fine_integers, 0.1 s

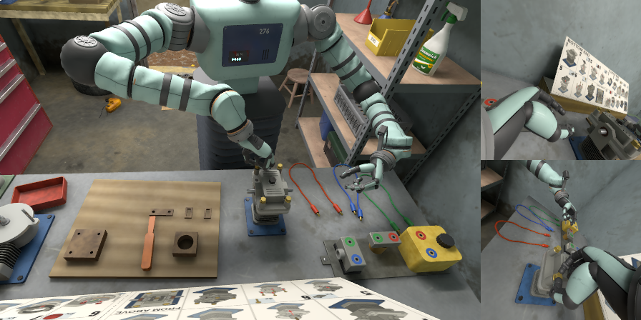R 442 -83 161, -1 -1 -100, 64 77 -2, 2, tips 15 29 89, 16 50 92, 6 37 59. L 541 136 157, -20 -95 -26, -98 21 0, 12, tips 13 -22 104, 13 -56 105, 5 -37 62. Base. Camera 871 -292 678, -65 24 -72, 29 96 6
44161,-8260,16094,-10675,-29461,250,207,1468,2871,8904,1573,5022,9153,565,3654,5925,54148,13560,15684,12206,-15071,9385,1157,1272,-2233,10416,1288,-5642,10533,549,-3659,6239,0,0,0

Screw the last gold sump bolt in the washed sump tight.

44088,-8268,16036,-17122,-26283,145,0,1570,3509,8637,1719,4029,8660,566,3656,5695,54129,13527,15686,12222,-15068,9380,1189,1286,-2244,10436,1248,-5599,10510,542,-3665,6256,2,2,0
